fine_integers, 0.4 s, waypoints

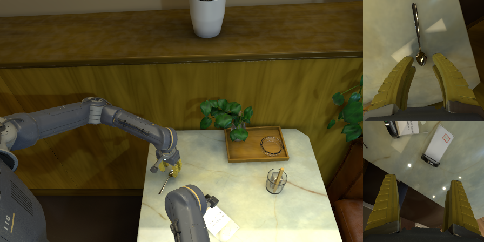R 507 -146 268, 0 0 -100, 21 -98 0, 110. L 554 252 32, 0 0 -100, -65 76 0, 43. Camera 434 -452 1179, 18 63 -75, 94 -34 -6
50744,-14623,26758,-31241,-3306,-6,11012,55353,25177,3219,-10958,29442,-20,4279

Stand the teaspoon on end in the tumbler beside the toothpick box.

50747,-14618,26763,-31241,-3304,-7,11014,55259,24865,703,-10948,29437,-14,4205
